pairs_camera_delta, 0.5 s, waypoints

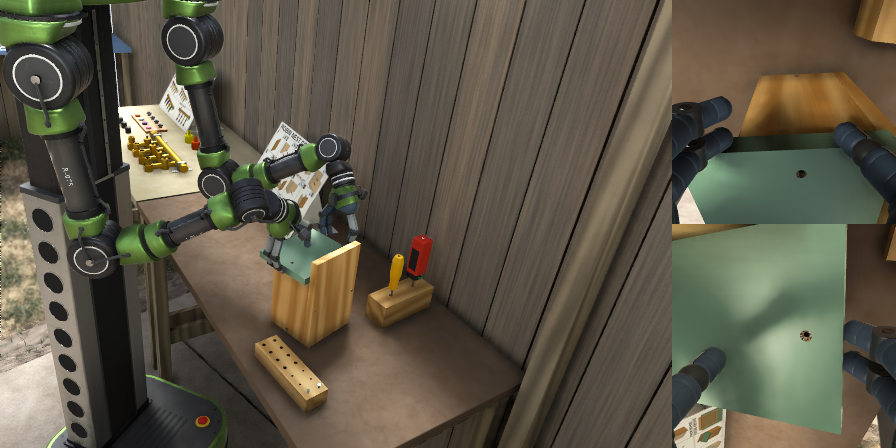R -105 73 1313, 13 72 68, -68 56 -47, 79, tips 0 -49 145, 12 47 147, -12 47 146. L 3 36 1434, -16 89 43, 63 43 -65, 69, tips 0 44 146, 12 -43 146, -12 -43 146. Base. Camera 1781, 11 -87 -48

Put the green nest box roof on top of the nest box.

R: position x=-2 y=+1 z=-2 rotation rx=+0.0 ry=+0.1 rz=-0.1 grip=-1 thumb thumb_x=+0 thumb_y=+0 thumb_z=+0 index index_x=+0 index_y=+1 index_z=+0 middle middle_x=+0 middle_y=-3 middle_z=+0 | L: position x=+2 y=-1 z=+2 rotation rx=+0.0 ry=+0.3 rz=+0.2 grip=+1 thumb thumb_x=+0 thumb_y=+0 thumb_z=-1 index index_x=+0 index_y=+0 index_z=+0 middle middle_x=+0 middle_y=+0 middle_z=+0 | base forward=+0 left=+0 turn_left=+0.0
